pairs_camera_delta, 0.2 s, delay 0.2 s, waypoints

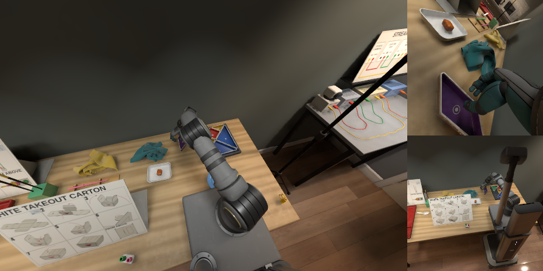R -165 27 879, 6 59 80, -96 25 -11, 20, tips 13 22 104, 18 54 105, 3 54 105. Base. Camera 749, 0 -61 -79

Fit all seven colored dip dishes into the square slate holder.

position x=-1 y=+7 z=+9 rotation rx=-0.4 ry=-0.4 rz=-0.3 grip=-12 thumb thumb_x=+0 thumb_y=+5 thumb_z=+0 index index_x=+0 index_y=-8 index_z=+0 middle middle_x=+0 middle_y=-8 middle_z=+0 | base forward=+1 left=+0 turn_left=+0.0
